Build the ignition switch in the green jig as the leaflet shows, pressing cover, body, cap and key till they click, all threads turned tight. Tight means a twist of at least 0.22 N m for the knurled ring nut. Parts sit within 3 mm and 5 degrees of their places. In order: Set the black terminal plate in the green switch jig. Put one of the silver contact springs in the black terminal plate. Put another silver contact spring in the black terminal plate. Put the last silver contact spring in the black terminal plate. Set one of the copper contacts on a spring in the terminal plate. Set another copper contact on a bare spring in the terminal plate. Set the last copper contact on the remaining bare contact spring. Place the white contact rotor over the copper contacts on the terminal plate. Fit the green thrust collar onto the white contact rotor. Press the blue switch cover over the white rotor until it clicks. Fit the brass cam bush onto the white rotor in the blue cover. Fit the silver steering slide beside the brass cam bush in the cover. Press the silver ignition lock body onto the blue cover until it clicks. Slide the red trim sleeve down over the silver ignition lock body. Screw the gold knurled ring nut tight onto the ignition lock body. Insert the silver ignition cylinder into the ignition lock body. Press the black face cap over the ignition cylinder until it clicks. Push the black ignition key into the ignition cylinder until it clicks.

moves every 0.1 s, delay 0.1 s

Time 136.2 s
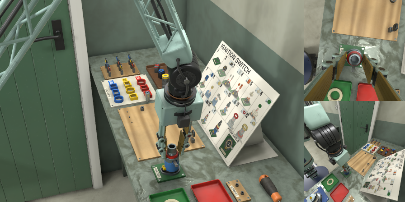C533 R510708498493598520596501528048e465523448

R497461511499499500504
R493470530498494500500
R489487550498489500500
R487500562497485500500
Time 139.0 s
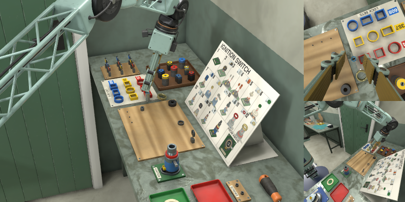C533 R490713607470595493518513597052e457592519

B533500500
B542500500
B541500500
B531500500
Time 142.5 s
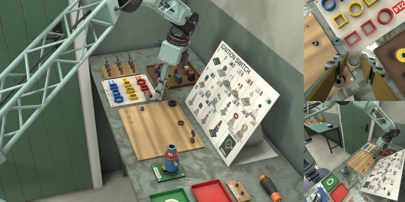C533 R504728611474597498542513590039e472587525

R501465492500498499500
R501458484500496499500
R502457468500493498500
R504464455499489497500
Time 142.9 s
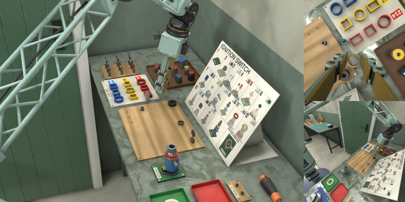C533 R504713607476597499539510592039e469570518

R504473446499487496500
R505479442499487496500
R504485440499487497500
R505488439498487497500
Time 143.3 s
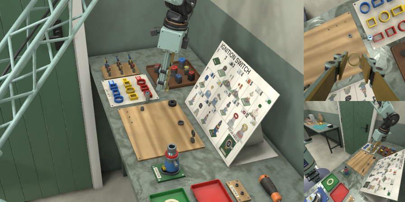C533 R505702583483599498522506597039e466548503

R505492439498487496500
R505493439499487496500
R505495439499487496500
R505497438499486497500
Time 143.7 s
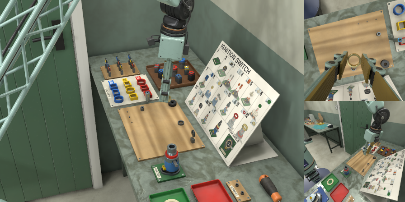C533 R506698557490599497504503600039e463532489

R504498439500486497500
R505499438500487497500
R505499439500487497500
R504500439500487497500
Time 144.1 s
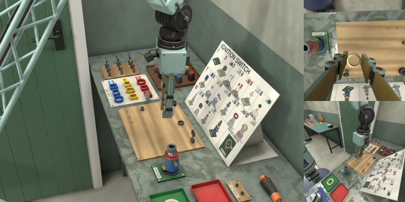C533 R507698531495600499484501599039e462520474

R504500442500488497500
R504501447500490498500
R504502456499493499500
R503503465498496499500
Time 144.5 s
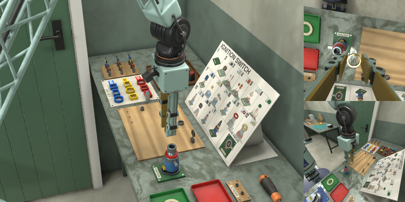C533 R507698507499600501468498595039e463513461

R502505477498498499500
R501506487
R501505494
R501502499
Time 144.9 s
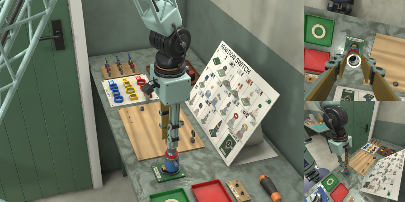C533 R508700498500600500465500594039e464512459

hold
hold
hold
R500502500
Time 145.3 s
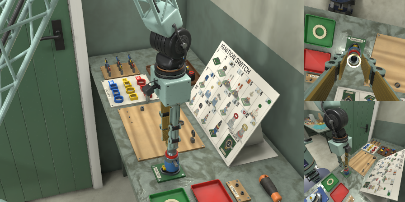C533 R508700498500600500465500594039e464513459

R500504500
R500506500
R500506500
R500507500
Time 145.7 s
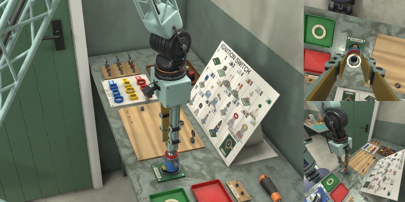C533 R508702498500600500465500594039e466514460

R500507500
R500508500
R500506500
R500503500
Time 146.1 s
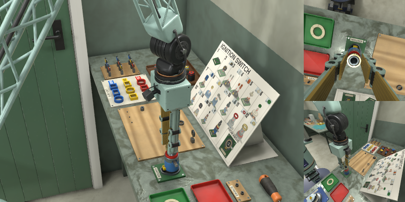C533 R508705498500600500465500594039e467516462

hold
hold
R500501500
R500502499
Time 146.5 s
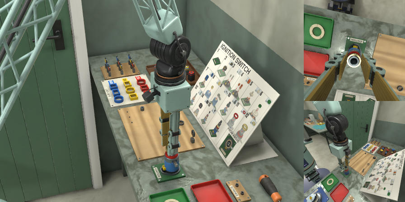C533 R508706498500600500465500594039e467516462

R501502499
R500502500
R500503500
R500504500
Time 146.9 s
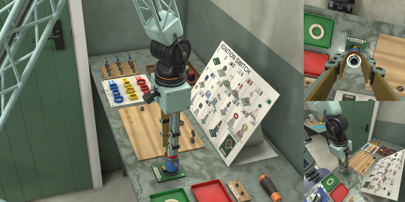C533 R508707498500600500465500594039e468517462

R500503500
R500502500
hold
R500502500501500500500
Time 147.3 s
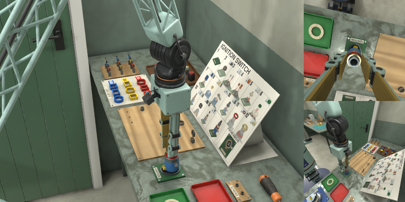C533 R508707498500600500465500594039e469517463

hold
hold
R500501501500517500500
R499501502500534501500
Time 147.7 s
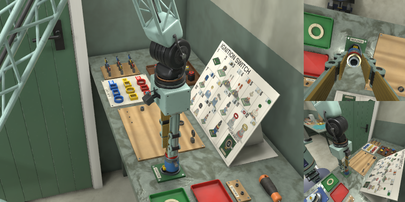C533 R508707498501600500474500597039e468517463

R499501503500540501500
R500501503500540500500
R500501502500541500500
R501501502501541500500
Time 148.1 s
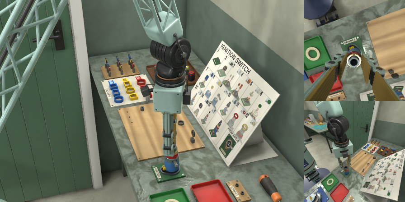C533 R508707499500600499534500594039e468517464

R501501502501541500500
R502501502500541500500
R502501502500541500500
R502501501500541500500
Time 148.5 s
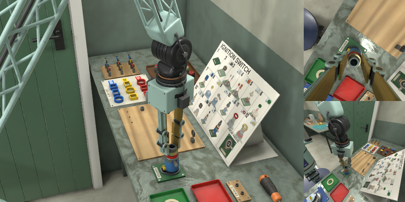C533 R509707500500600500582501557039e469518464

R502501501500541499500
R502501501500540499500
R503501500500540500500
R503501500501541500500
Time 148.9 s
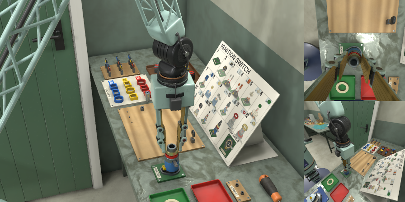C533 R510707500500600500600500500039e469518464

R503501499500541499500
R502501499500541499500
R502501499500540500500
R502501498500540500500
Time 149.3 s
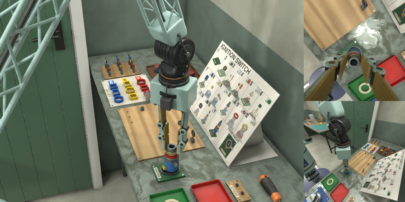C533 R511707500500600500581500442039e470518463

R502501498500541500500
R502501498500541499500
R501501498500540500500
R501501498499540500500
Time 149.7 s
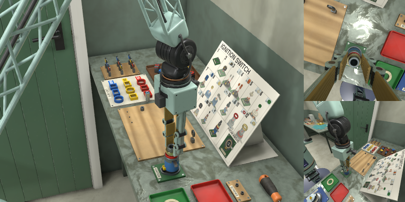C533 R511707499500600501533501406039e471518463

R500501497499541500500
R500501497500541500500
R500501497500540500500
R499501498499540500500
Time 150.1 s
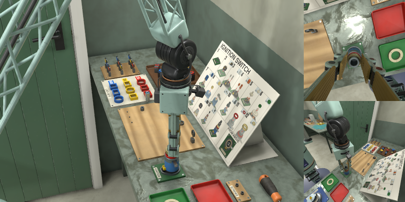C533 R512708498500600501473501404039e471518462

R499501498499541500500
R498501498500541500500
R498501498500541500500
R498501498500541500500
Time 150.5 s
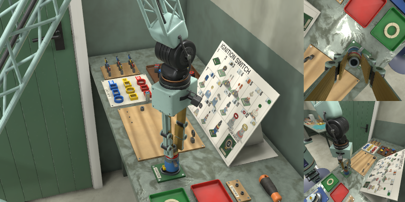C533 R511708497500600500422500437039e470518462

R498501499500540500500
R498501499500540500500
R497501500500540500500
R497501500500541500500
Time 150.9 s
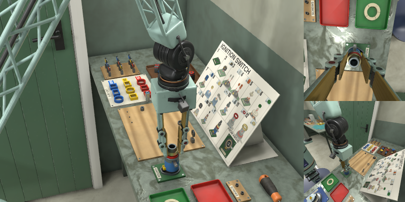C533 R510708497500600500400500493039e470517462

R497501501500541500500
R498501501500540501500
R498501501500534501500
R498501500500526500500
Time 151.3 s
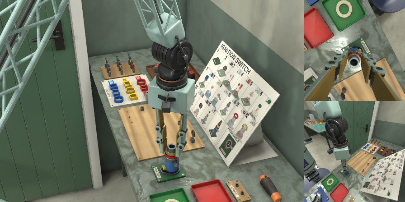C533 R509708497500600500413500549039e470517462

R499501500500516500500
hold
R500501500
hold
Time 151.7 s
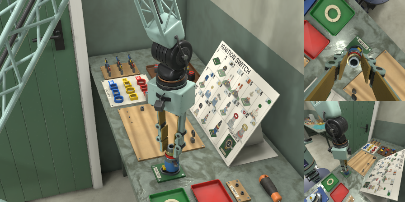C533 R509708497500600500421500561039e469517462

R500501500500500500510
R500501500500500500507
hold
hold
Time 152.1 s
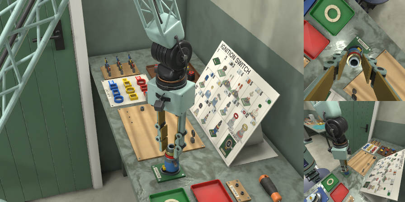C533 R509708497500600500421500561046e469517462

hold
R501499500500489500500
R502499500500473500500
R502500500500462500500
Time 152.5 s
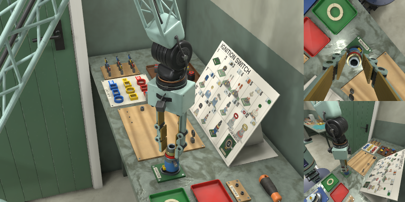C533 R509708497500600500411500545046e470517462

R502500500500460500500
R502500500500460500500
R503500500500460500500
R502500501500460500500
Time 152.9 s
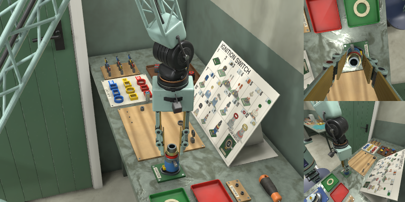C533 R510708497500600500401500486046e470518462

R502500501500460500500
R502500501500459500500
R502500502500459500500
R501500502500460500500
